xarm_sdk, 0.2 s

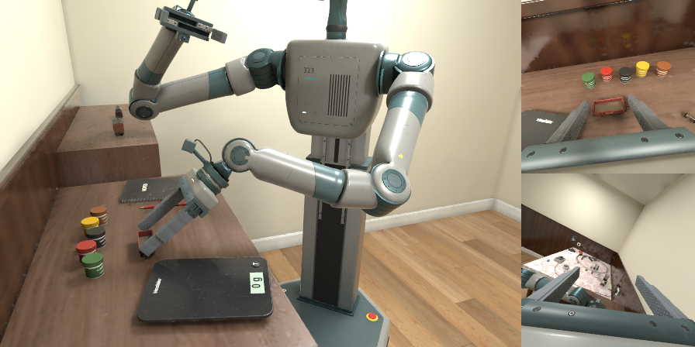R 500 -218 449, 72 69 -8, 68 -67 32, 128. L 756 -190 38, 55 -56 -61, -71 -70 0, 89. Camera 1275 323 436, -85 -40 -35, -43 90 0
right.set_servo_cartesian([500.3, -217.9, 449.0, 103.3, -70.9, 121.4])
right.set_gripper_position(850)
left.set_servo_cartesian([755.7, -189.8, 38.3, 179.7, -52.2, -45.1])
left.set_gripper_position(591)

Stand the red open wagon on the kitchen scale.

right.set_servo_cartesian([500.0, -217.6, 449.2, 103.2, -70.8, 121.5])
left.set_servo_cartesian([756.1, -189.2, 36.8, 179.7, -52.1, -44.9])
left.set_gripper_position(564)
